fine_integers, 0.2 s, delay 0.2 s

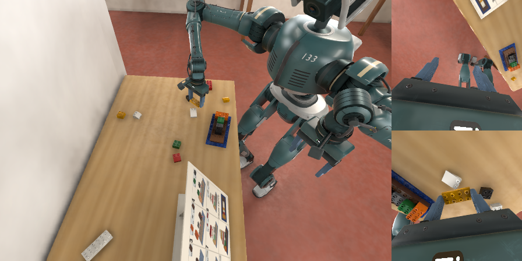R 357 -257 69, 1 -1 -100, 22 -97 1, 63. L 357 298 304, 0 -1 -100, -1 -100 1, 82. Base. Camera 782 373 815, -34 -51 -79, -84 54 2
35720,-25665,6873,31134,3505,162,6276,35667,29757,30356,31360,-124,76,8245,0,0,0

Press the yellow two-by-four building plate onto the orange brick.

30635,-16592,8211,29883,9529,131,5308,35685,29771,30354,31356,-124,81,8245,10,-2,-1
